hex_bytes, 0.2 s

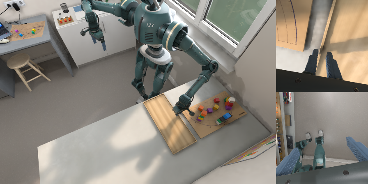R -307 695 880, 0 100 0, -72 0 70, 110. L 275 1017 466, 0 100 0, -89 0 -45, 20. Base. Camera 1050, -3 83 55, 100 3 0

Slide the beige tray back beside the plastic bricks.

800800800800800800000801800879800800800D20800800800
